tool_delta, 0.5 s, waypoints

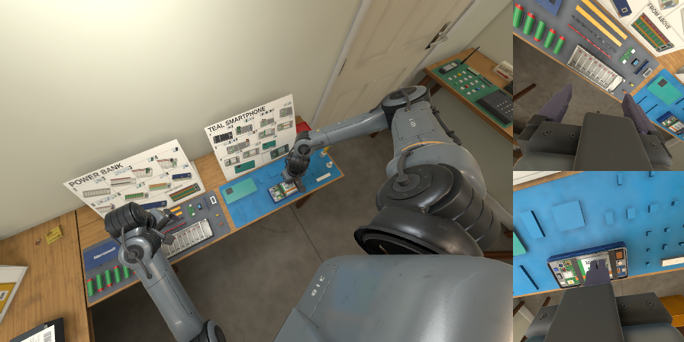R 158 843 323, 0 100 0, 90 0 43, 3. L -317 680 79, 0 100 0, 62 0 79, 94. Base. Head -52 66. Camera 901, 0 91 41, 100 0 0

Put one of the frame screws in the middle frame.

R462451511500500497498 L500500500500500500500 B500500500
